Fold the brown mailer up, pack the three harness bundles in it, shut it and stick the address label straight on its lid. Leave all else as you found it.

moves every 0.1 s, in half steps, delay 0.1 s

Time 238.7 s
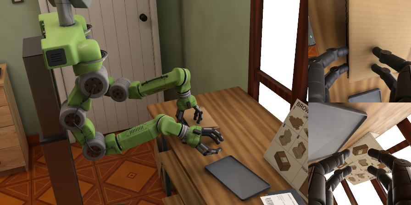C528 R548735594588548495531452582030t518477646i518523647m482523647r482477647e419719587 L522740653512599503596488525028t519523644i518479644m482478644r482524643e442696671

R547488516519514507500 L492522502494500520500t500504501i500499500m500501500r500498500
R542488514516512506500 L494518501496500515500t500514503i500482504m500483504r500518505
R535488513513510505500 L496508500497500508500t500517503i500477505m500477505r500523505
R524490509510508502500 L498490501499500503500t500516503i500482503m500482503
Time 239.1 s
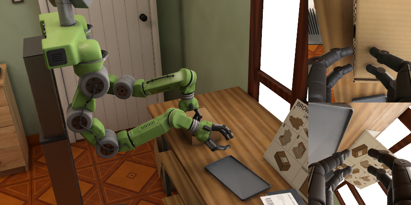C528 R558734597585552493540444572030t518477646i518523647m482523647r482477647e431718588 L521743653501600500597499525044t518531645i518471646m482471646r482527645e446693671

L497470503t500512501r500513501
L505456520495500498500t500503500i500497500m500497500r500506500
L518458553487500495500t500504500i500494500m500494500r500507500
R498496501500500500500 L529470581480500494500t500505500i500492500m500492500r500507500
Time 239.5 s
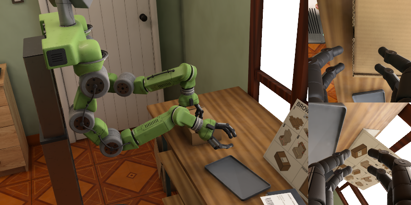C528 R559733597585553493542443570030t518477646i518523647m482523647r482477647e432718589 L523736658502600496597499526063t518541647i518462647m482462647r482540646e447690674

L535478594474500492500t500505500
R499498503 L535482599474500492500
L534484597476498491500
L533484595476498491500
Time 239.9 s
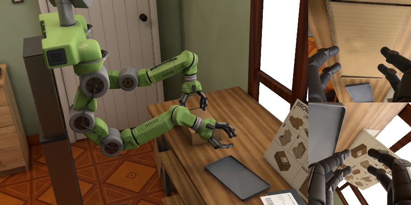C528 R560733598585553493542443570030t518477646i518523647m482523647r482477647e433718589 L531732678507597477597499526075t518546647i518455647m482455647r482545646e451689687

L533484595476500491500
L535484594476500491500
L534486592476500491500
L529488581479498492500
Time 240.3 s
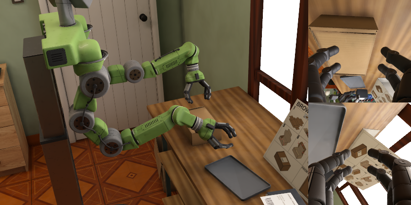C528 R560733598585553493542443570030t518477646i518523647m482523647r482477647e433718589 L539729698512591460597498526075t518546647i518455647m482455647r482545646e458684701

L520490561484498494500
L511492539491500495500
L505494515
hold
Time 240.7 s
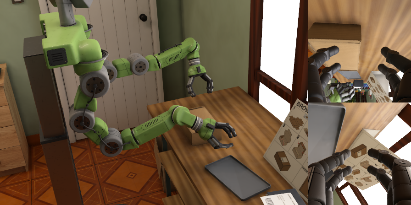C528 R560733598585553493542443570030t518477646i518523647m482523647r482477647e432718589 L543727707515586452596498526075t518546647i518455647m482455647r482545646e462680708

hold
hold
hold
hold
R499500498
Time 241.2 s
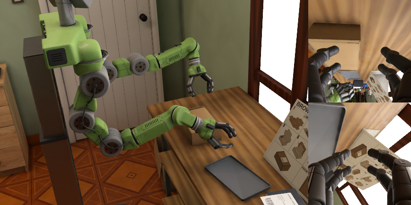C528 R560733598585553493542443570030t518477646i518523647m482523647r482477647e433718589 L543727707515587453596498527075t518546647i518455647m482455647r482545646e462680708

hold
hold
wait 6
B497500497
B487499484
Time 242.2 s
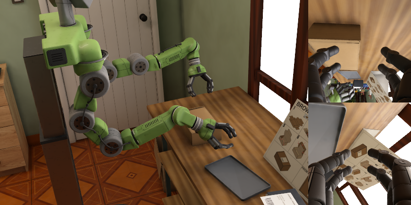C528 R560733598585553492542443570030t518477646i518523647m482523647r482477647e432718589 L543727707515587453596498527075t518546647i518455647m482455647r482545646e461680707

L497498497 B473498466
B461498452
B457498448
B461498454
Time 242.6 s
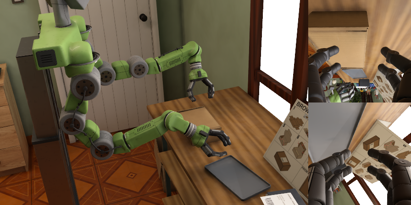C528 R544733576583553483549443566030t518477646i518523647m482523647r482477647e412718580 L539728687510587451599498516075t518546647i518455647m482455647r482545646e456680694

B474498469
B490500487
hold
hold
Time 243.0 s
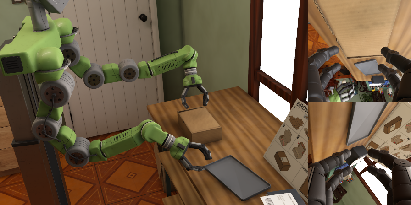C528 R528732561582552477554442561030t518477646i518523647m482523647r482477647e404718577 L532726671507587451600497508075t518546647i518455647m482455647r482545646e454680688

hold
hold
hold
hold
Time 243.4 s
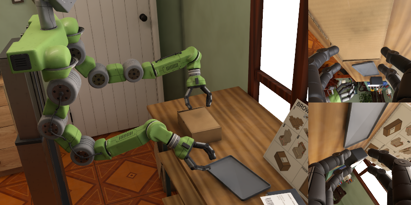C528 R531733563582553477554443562030t518477646i518523647m482523647r482477647e404718577 L534727673506587451600498509075t518546647i518455647m482455647r482545646e454680688

hold
hold
hold
R520496504504502500500 L501498522500494500500
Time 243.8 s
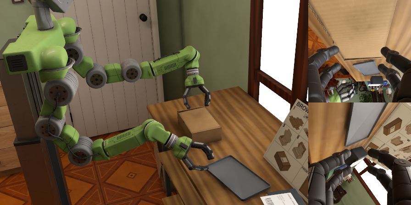C528 R531733562582553477554443562030t518477646i518523647m482523647r482477647e404718577 L534728673506587451600498509075t518546647i518455647m482455647r482545646e454680688

R543492507509504500500 L503496545500488500500
R569490510513506499500 L508498565499484498500
R587490512515508500500 L512500574499480498500
R597490515518508501500 L511500566500482500500
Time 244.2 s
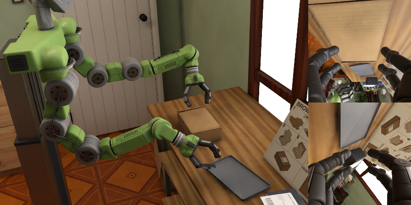C528 R542732564581554478556438555030t518477646i518523647m482523647r482477647e419716577 L536727683511586451598497518075t518546647i518455647m482455647r482545646e454679694

R596488508520508500500 L507498548500488500500
R590488485523510498500 L500498524502494499500
R576488456526512495500
R550492426527512492500 L497496497
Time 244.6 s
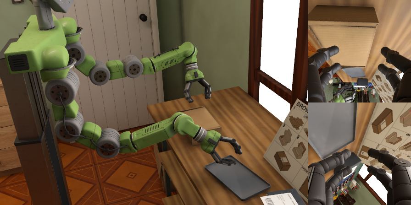C528 R563730563580557481559431541030t518477646i518523647m482523647r482477647e438709576 L538728692515587452597497525075t518546647i518455647m482455647r482545646e454679697

R526496404527510492500 L497496497500500500500
R511500396526510490500
R505502396524510489500 L497498499
R499508397520510491500
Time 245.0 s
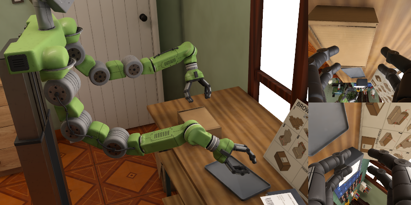C528 R569730544582555485557421522030t518477646i518523647m482523647r482477647e442706567 L538727692515587452597497526075t518546647i518455647m482455647r482545646e455678697

R494510397518508492500
R488514402514506491500
R485514410509504491500
R485512430507504492500
